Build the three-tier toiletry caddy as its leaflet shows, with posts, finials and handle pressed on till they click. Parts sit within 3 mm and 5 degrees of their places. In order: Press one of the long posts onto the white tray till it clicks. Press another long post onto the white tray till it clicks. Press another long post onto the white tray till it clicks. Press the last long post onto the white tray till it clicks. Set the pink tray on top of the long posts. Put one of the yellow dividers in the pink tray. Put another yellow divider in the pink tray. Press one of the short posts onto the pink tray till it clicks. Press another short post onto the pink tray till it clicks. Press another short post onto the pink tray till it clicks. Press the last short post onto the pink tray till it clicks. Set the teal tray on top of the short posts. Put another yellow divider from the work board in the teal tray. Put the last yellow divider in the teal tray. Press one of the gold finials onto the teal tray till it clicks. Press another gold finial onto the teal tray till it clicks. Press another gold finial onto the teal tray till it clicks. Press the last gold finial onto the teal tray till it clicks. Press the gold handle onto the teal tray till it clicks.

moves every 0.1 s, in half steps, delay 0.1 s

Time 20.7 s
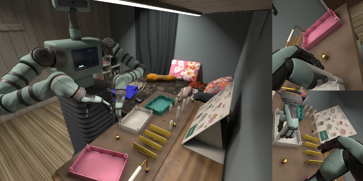C526 R455590373508600503596491528080t513490603i518589604m503590605e359566355 L471620409500600500497500600011t512472604i518448605m504448605e504578499

L501504504
L501510504t501489497
L499514504
L499510504t502489497i499507498
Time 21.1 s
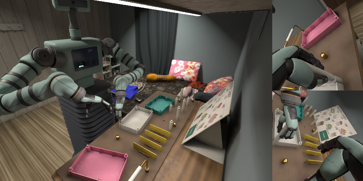C526 R454590373508600503596491528080t513490603i518589604m503590605e359566355 L471622410500600501497499600011t512472604i518448605m504448605e503578499

hold
hold
L500496502
L500498502
